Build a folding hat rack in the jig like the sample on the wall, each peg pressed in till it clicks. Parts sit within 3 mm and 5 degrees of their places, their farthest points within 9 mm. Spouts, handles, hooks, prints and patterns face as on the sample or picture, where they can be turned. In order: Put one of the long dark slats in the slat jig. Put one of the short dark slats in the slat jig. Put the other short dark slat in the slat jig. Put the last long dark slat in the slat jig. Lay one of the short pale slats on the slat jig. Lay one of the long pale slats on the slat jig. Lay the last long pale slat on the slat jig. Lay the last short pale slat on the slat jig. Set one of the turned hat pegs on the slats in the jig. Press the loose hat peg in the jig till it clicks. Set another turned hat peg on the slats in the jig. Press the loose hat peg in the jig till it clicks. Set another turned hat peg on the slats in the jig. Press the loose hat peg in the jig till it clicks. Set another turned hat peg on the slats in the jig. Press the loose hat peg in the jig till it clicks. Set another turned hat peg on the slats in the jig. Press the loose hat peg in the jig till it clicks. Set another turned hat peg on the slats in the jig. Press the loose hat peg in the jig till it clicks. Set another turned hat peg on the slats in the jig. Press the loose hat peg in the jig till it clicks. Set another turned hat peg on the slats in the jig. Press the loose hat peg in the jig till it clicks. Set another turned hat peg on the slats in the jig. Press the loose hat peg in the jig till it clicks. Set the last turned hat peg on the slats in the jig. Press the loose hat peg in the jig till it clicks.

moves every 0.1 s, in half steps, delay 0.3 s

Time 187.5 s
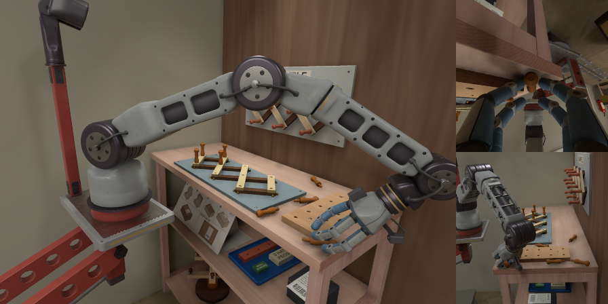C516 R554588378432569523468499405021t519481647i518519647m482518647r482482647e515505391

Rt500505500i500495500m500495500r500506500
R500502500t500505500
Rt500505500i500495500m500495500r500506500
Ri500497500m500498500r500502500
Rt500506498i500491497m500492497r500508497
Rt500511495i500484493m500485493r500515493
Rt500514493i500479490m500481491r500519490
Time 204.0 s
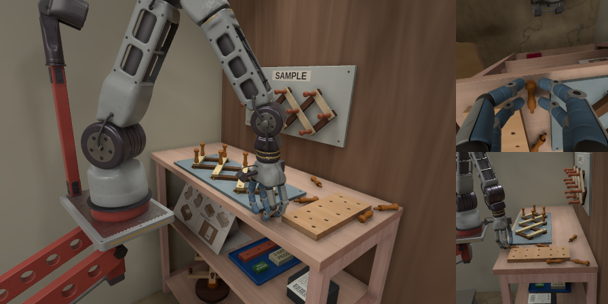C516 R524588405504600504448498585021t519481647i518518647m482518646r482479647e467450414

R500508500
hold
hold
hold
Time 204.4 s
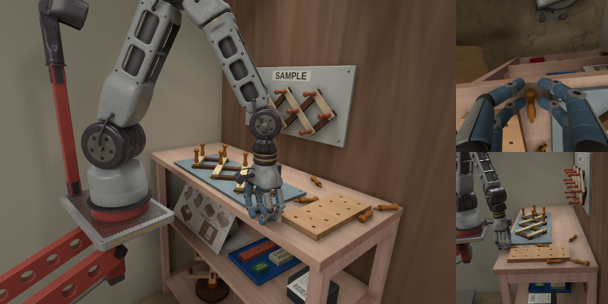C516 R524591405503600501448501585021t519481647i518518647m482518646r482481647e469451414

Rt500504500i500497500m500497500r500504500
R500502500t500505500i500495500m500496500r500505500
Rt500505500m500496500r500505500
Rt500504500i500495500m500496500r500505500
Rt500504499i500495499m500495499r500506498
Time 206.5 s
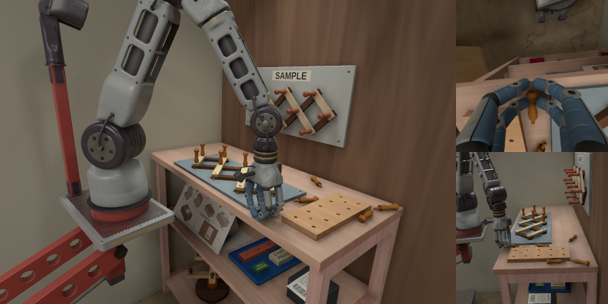C516 R523587405502600502448499585007t519489646i518511646m482513647r482487647e466450414

R470466566513528544500m500497499r500503499
R466470576512532553500m500497499
R463472583511532559500r500503499
R461474585508532562500m500496499
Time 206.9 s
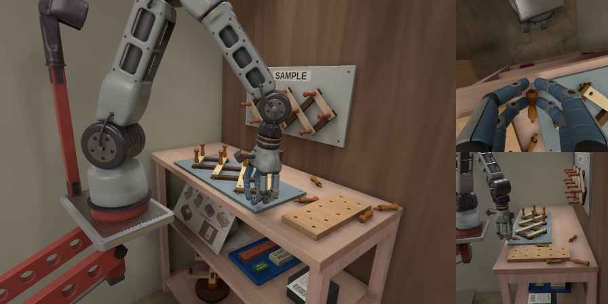C516 R519580414485598509460486590007t519489647i518511647m482513647r482487647e464449416

R461474585504530562500r500504498
R461474583502528562500
R459474584500526565500
R459474586496524565500m500496498
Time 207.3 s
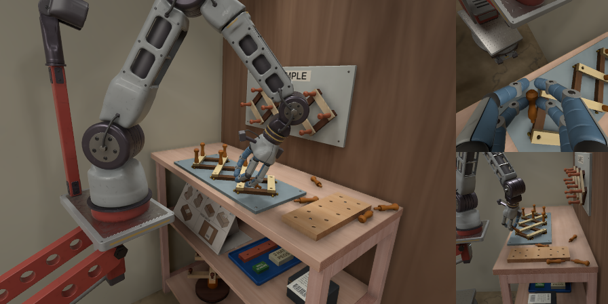C516 R509572434446580525496469595007t519489647i518511647m482512647r482487647e477455421

R459476586495520568500m500495498r500504498
R459478586494518566500r500505499
R459480584492514566500
R463488573491510558500
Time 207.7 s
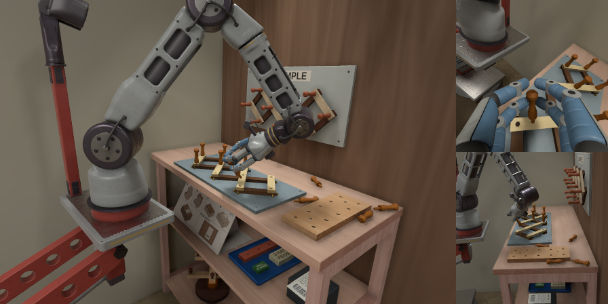C516 R500565453420548535527477593007t519489647i518511647m482512647r482487647e489464427

R471502557493506546500r500505498
R480512538495504533500m500495498r500506498
R489520522497502519500
R495518509
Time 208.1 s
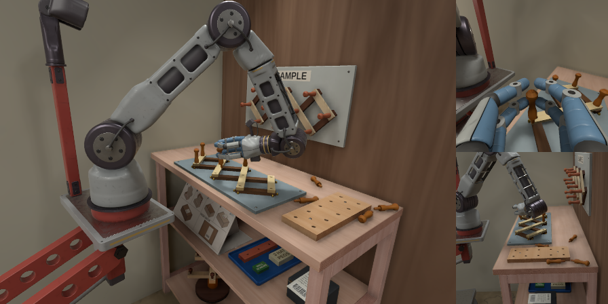C516 R492561469409514540539496592007t519489647i518511647m482512647r482487647e499473436

R498510502m500494498r500506498
hold
Rr500506497
hold
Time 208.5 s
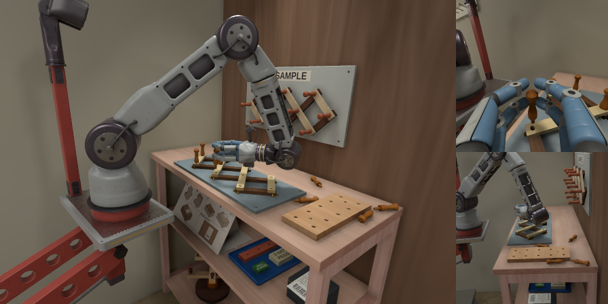C516 R491564472409507540540500592007t519489647i518511647m482512647r482488647e502478438

R500500500500500502500
hold
Rr500506498
Rm500493497
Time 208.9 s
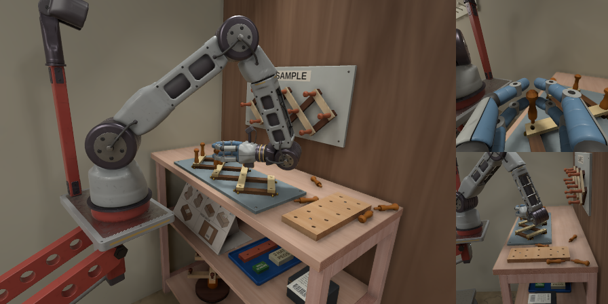C516 R491564472409506540540500591007t519489647i518511647m482512647r482488646e503478438

hold
Rr500507498
hold
R500502500500500498500
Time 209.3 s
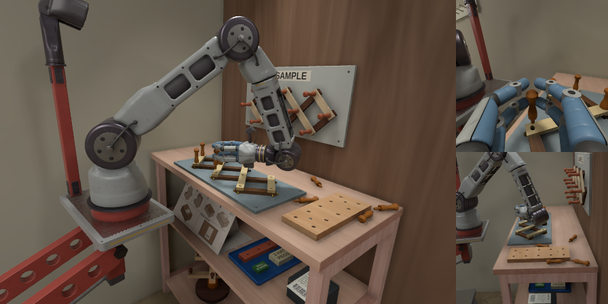C516 R491564472409506540540501591007t519489647i518511647m482512647r482488647e503479438

R498508498499500496500
R498512498499500494500
R498516498
R500516500499500496500r500508497
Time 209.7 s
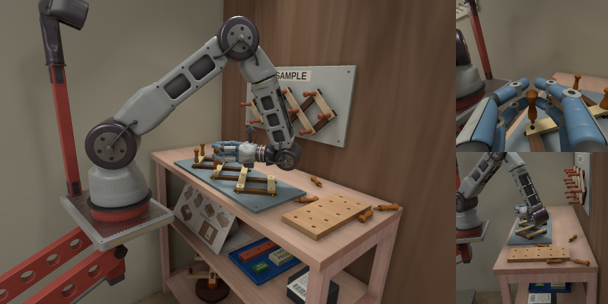C516 R490565472409507540540500591007t519489647i518511647m482512647r482488647e503478438

R500516500m500493497
R500514500
R502514500m500492498
R502512500
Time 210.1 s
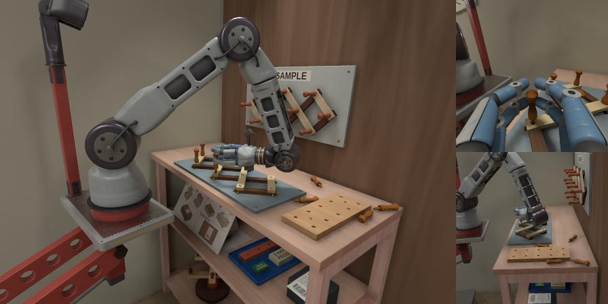C516 R490569472409510540540499591007t519489647i518511647m482512647r482488647e503479438

R500508500r500508497
R500506502m500492497
hold
R500502500r500509497
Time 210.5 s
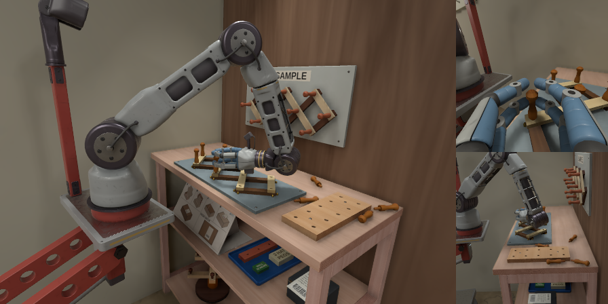C516 R490571472409510540540500591007t519489647i518511647m482512647r482488647e505481438

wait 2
Rt500497500i500503500m500495497r500505497
Rt500493500i500507500m500499497r500501497
Rm500501497r500499498
Rm500502497r500498498
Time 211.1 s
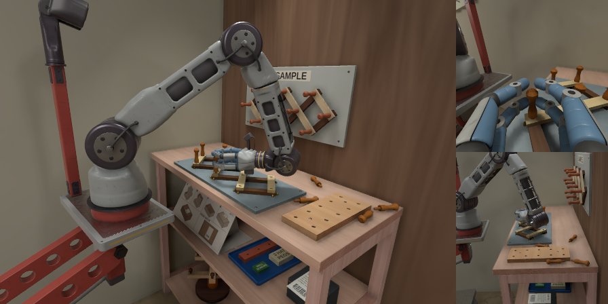C516 R490571472409510540540500591008t519488647i518512647m482512647r482488647e505481438

Rm500502499r500498499
Rm500503500r500497500
Rm500504502r500496502
Rm500503502
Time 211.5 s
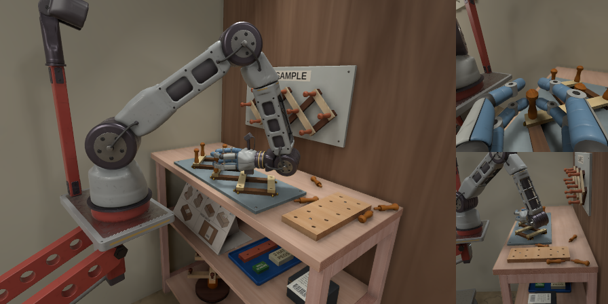C516 R490572472409510540540500591020t519482647i518518647m482514644r482486645e505482438

Rm500502502
Rm500501501r500499501
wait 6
R506496497497500494500
R515492494491500483500
R521488491488500474500
R523488490487500472500
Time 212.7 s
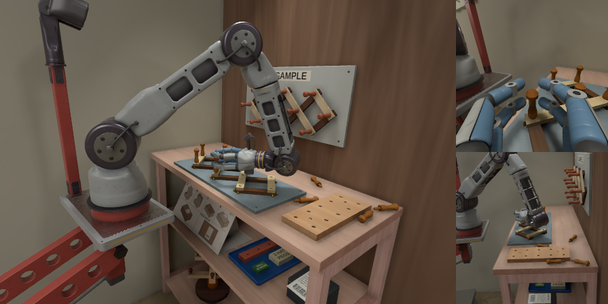C516 R491572472409511540540500591020t519482647i518518647m482518646r482482647e505481438

R517490493490500477500
R510494496
R502498500
hold
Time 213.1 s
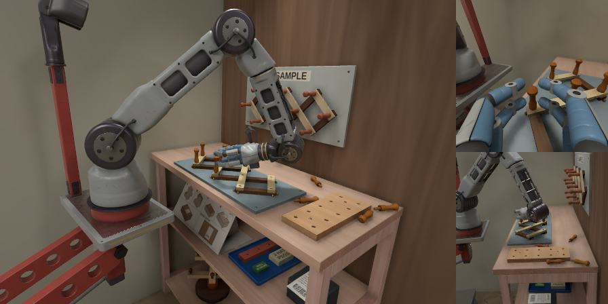C516 R495570470413530539541500591020t519482647i518518647m482518646r482482647e497472436

hold
hold
R500498500496500488500t500502500i500498500m500499500r500502500
R498494500490500475500t500505500i500495500m500495500r500505500
R496488501484500460500t500505500r500505500
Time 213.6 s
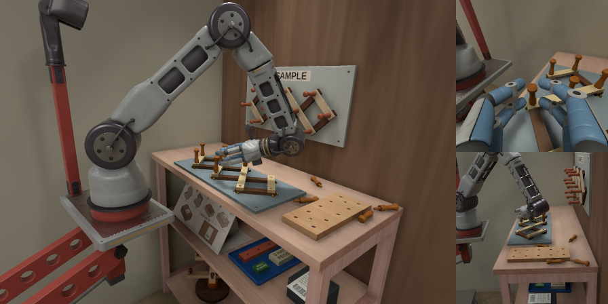C516 R496569469414533538540500591020t519482647i518518647m482518646r482482647e497472436

R498486500478500449500t500505500i500495500m500495500r500505500
R496484501477500443500t500505500i500495500m500495500r500506500
R494486501477500443500t500505500i500495500m500495500r500506500
R492486501475500443500t500505500i500495500m500495500r500506500
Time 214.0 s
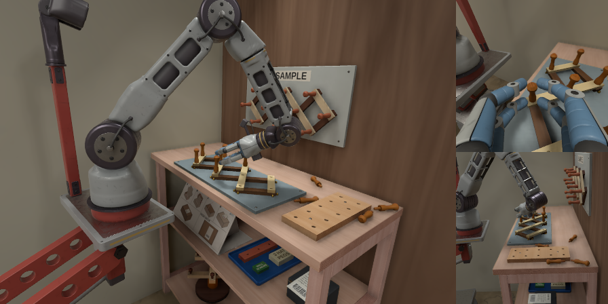C516 R495568469423554534541500591012t519486647i518514647m482514646r482486647e482459436

R492486503474500441500t500505500i500495500m500495500r500506500
R490488504474500441500t500504500i500495500m500495500
R488490504477500443500t500503499i500495498m500495498r500506498
R490494504478500449500t500515492i500478488m500479489r500522488
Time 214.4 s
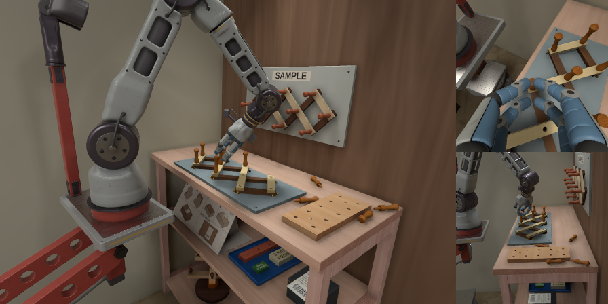C516 R495567469454586520541501591000t519493647i518509647m482509647r482492647e456446434

R492496503481500458500t500510495i500485493m500486493r500515492
R495506505490500473500t500504498i500494498m500495498r500506497
R496512503496500488500i500495498r500505498
R498516500t500503499m500496498
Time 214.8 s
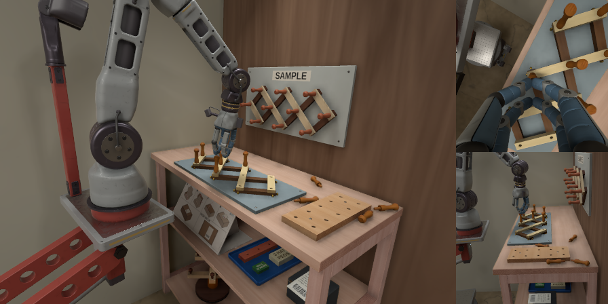C516 R494565470492600503541501591000t519495646i518506646m482506646r482496647e437441431

R496516501i500495498r500505497
R496524501500500500500
R498530498t500510495i500488495m500487494r500513493
R498528498t500518491i500477488m500476487r500524486
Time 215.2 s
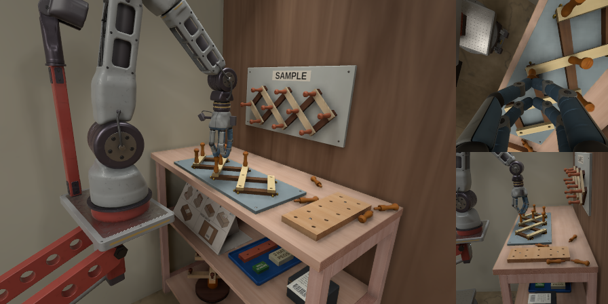C516 R494567470500600500541500591000t519494647i518505646m482507646r482495647e436441431

R498532498t500513494i500483493m500482492r500518491
R500532498t500508497i500490497m500489495r500512495
R500530498t500506499i500493499m500492497r500509497
Rt500507498
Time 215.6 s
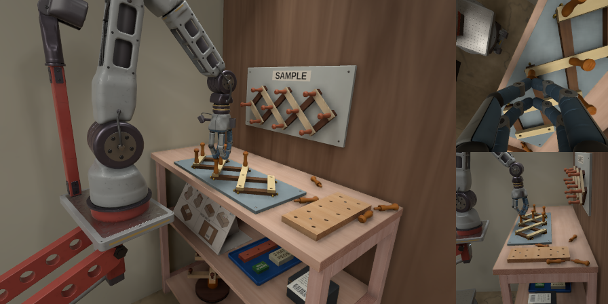C516 R493569470500600500541500591000t519495646i518505644m482506646r482496646e437441432

hold
hold
hold
hold
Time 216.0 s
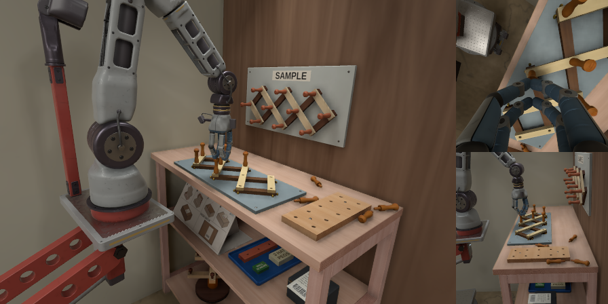C516 R493569470499600501540500591000t519493647i518503643m482506646r482495647e437441432

hold
hold
hold
hold
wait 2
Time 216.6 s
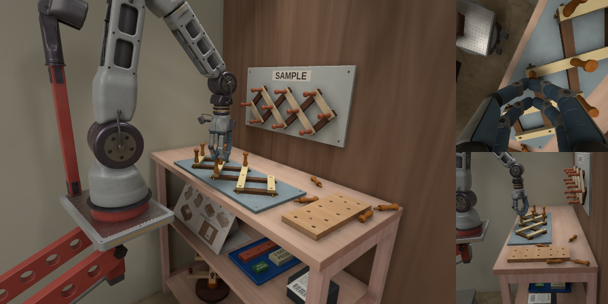C516 R493570470499600500540500591000t519490648i518500641m482507647r482495647e438441432

hold
R497500496t500511496i500500503m500492497r500508496
R497482494t500506497i500505504m500497498r500503497
R508480497502504498500t500500498i500508503m500502499r500496499
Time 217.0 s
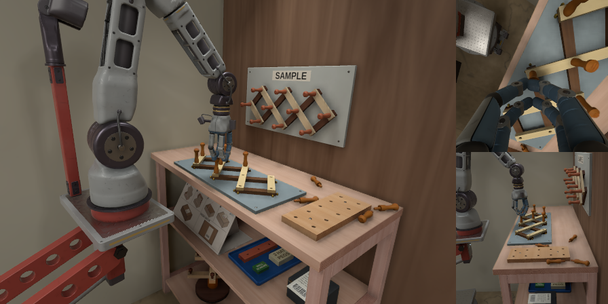C516 R493570470500600500540500591000t519490648i518499641m482507647r482495647e438442432

R520486501506508499500t500498499i500508503m500504500r500494500
R545494505514516502500i500507502
R570500509521524505500
R597506513530532507500r500499500
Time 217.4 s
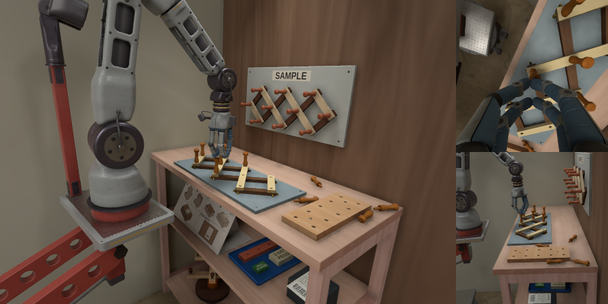C516 R495566470500600502543498590000t519491646i518507645m482508646r482492646e436441430

R614510516536538510500
R622514515537542514500
R624514517537542516500
R624516517537540518500
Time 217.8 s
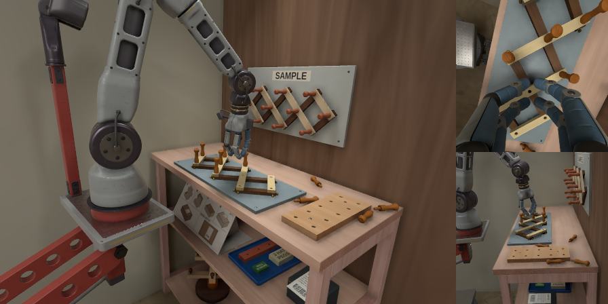C516 R514567473498597523563484576005t519490647i518511646m482510647r482489647e450444433

R624516517538540522500
R624516517538538524500
R622516517539536526500
R623516519537534531500
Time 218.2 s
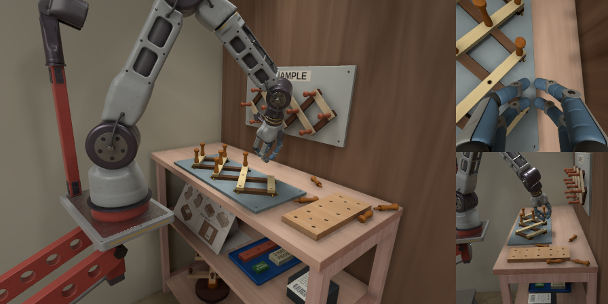C516 R541570476495587550585477547005t519490647i518511646m482511647r482489646e475454432

R618518518536530533500
R602520516531524529500
R581522513526520522500
R552520510517514516500
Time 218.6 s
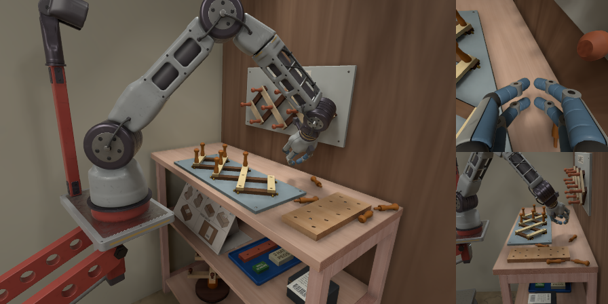C516 R568573480494568573598489519005t519490647i518511646m482511647r482489646e498472429

R527516504509506509500
R511508502505502503500
R502504502
hold
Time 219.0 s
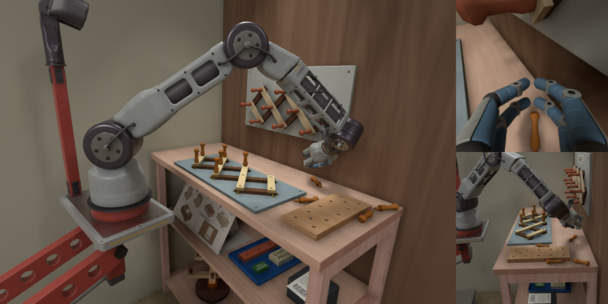C516 R580576482493557582600499508005t519490647i518511646m482511647r482489646e508484427

hold
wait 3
R500508500
R498514502
R498522502
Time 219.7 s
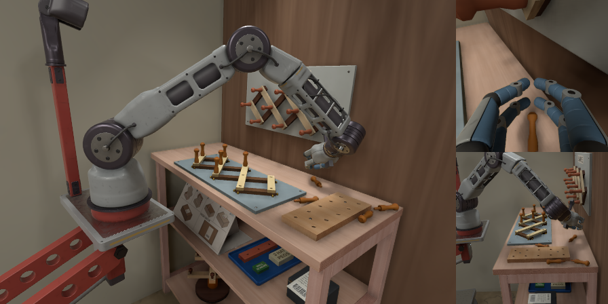C516 R581577482493556582600500508005t519490647i518511646m482511647r482489646e510486427

R498524502
R500524500
R500520500
R500516500
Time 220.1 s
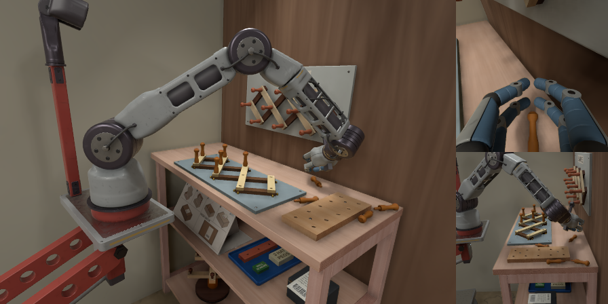C516 R581581483493556582600500508005t519490647i518511646m482511647r482489646e511488427

R501508496
R502504488
R503504479
R502502473
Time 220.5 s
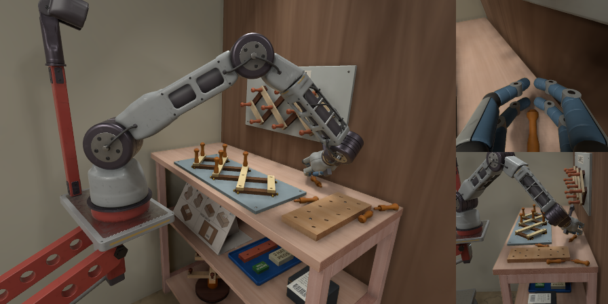C516 R581584482493556582600500508005t519490647i518511646m482511647r482489646e512490427

R503500469
R503500469
R503500469
R503500469
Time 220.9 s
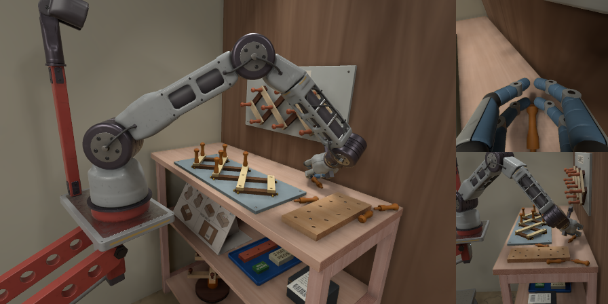C516 R582585477494556582600500508005t519490647i518511646m482511647r482489646e513490424

R503500469
R502500471
R503500469
R503500471
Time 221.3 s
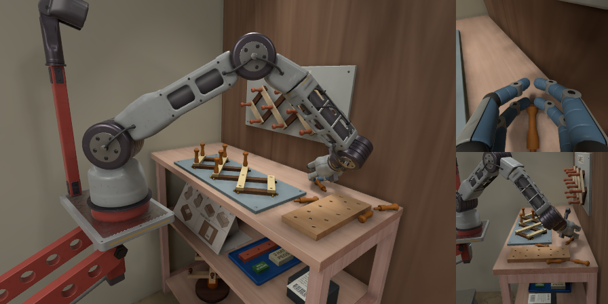C516 R582585470493556582600500508005t519490647i518511646m482511647r482489646e513490420

R502500477
R500500486
hold
hold
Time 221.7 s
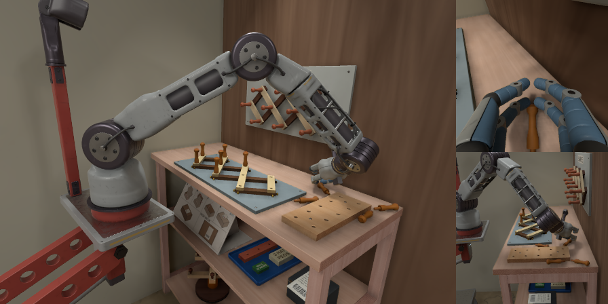C516 R582585464493556582600500508005t519490647i518511646m482511647r482489646e513491417

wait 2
Rt500496500i500503500m500503500r500497500
Rt500493500i500507500m500507500r500493500
Rt500493500i500507500m500507500r500493500
hold
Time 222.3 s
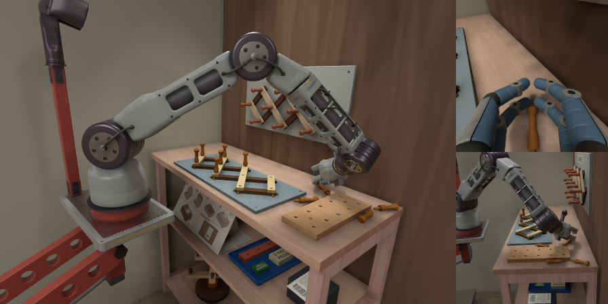C516 R582585463493556582600500508006t519489647i518511646m482511647r482489646e513491417

hold
hold
Rm500501500
hold
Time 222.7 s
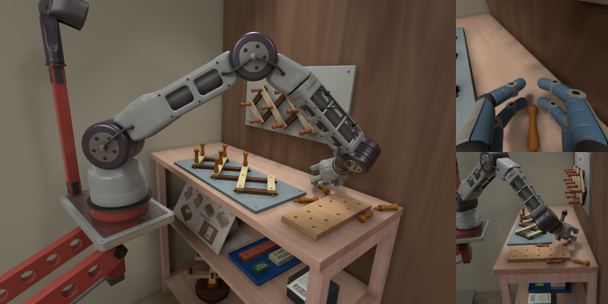C516 R582585463493556582600500508020t519482647i518518646m482518647r482482647e513491417

R502500500498500500500
R502496498492500499500
R500494498477500498500
R498496498461500496500
R500498500451500496500
R500500498446500494500
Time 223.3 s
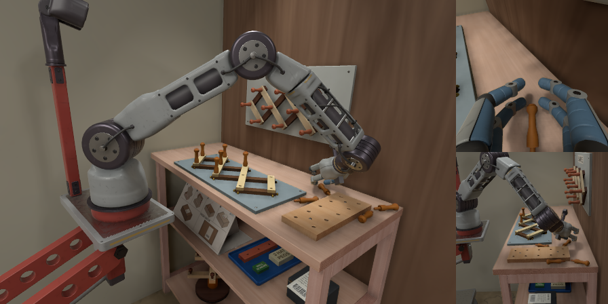C516 R582584463494563578600500508020t519482647i518518646m482519647r482482647e511488418

R500502498444500495500
R500502500442500495500
R500504500446500494500
R500506500452500493500
